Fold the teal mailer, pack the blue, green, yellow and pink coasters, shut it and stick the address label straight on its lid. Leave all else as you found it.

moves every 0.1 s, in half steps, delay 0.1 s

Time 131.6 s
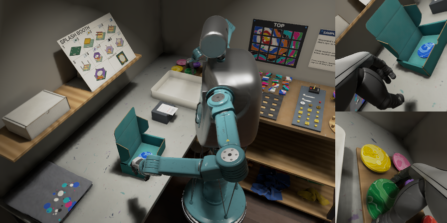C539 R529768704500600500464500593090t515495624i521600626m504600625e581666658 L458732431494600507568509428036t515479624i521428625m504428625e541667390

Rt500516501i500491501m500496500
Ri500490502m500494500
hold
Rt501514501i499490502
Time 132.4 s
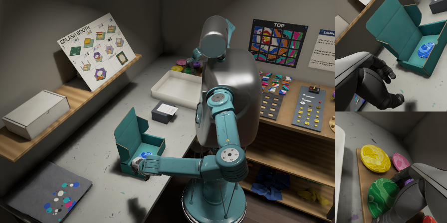C539 R529767704500600500464500593088t515497624i521600625m504600625e581666658 L458732431494600507568509428036t515479624i521428625m504428625e541667390

R494416489500496500500
R481406475500490500500e542456477
R454434442500474500500
R427470411500458500500
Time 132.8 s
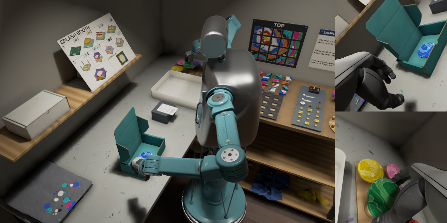C539 R526750700500600500459500591088t515497624i521600625m504600625e588658654 L458732431494600507568509428036t515479624i521428625m504428625e541667390

R413492393500452500500
R413496389500452500500
R413496389500450500500
R413494389498450500500
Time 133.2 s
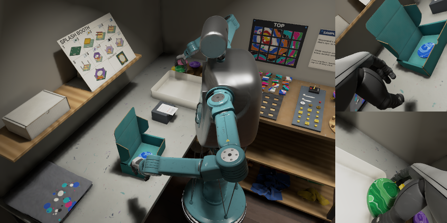C539 R508748678500600501431500572088t515497624i521600625m504600625e586658655 L458732431494600507568509428036t515479624i521428625m504428625e541667390

R413494389498450500500
R414494389500450500500
R418496386500450500500
R425496382498452500500
